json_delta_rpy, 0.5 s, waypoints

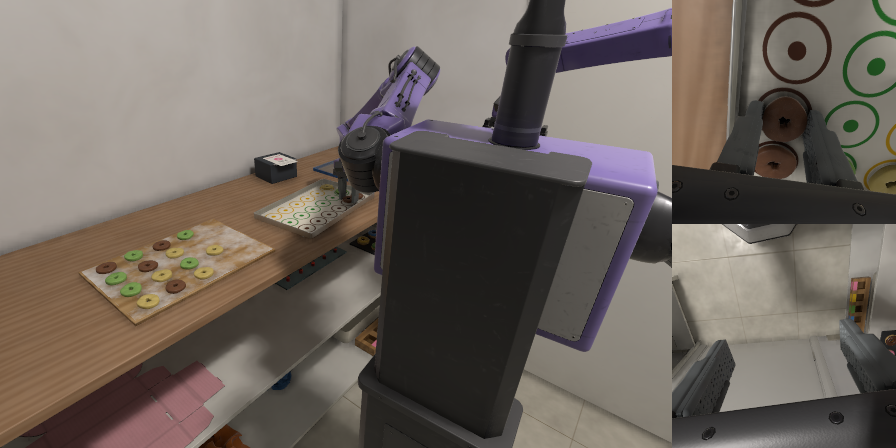R 355 56 267, 0 0 -100, 0 100 0, 94. L 451 527 24, 0 0 -100, -1 100 0, 38. Base. Camera -547 -98 534, 74 50 -46, 57 -82 2

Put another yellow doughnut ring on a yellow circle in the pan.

{"right": {"position": {"x": -0.5, "y": -0.3, "z": 0.2}}, "left": {"position": {"x": -1.2, "y": -0.2, "z": -0.3}, "grip": 0.56}, "base": {"forward": -0.1, "left": 0.0, "turn_left": 0.0}}
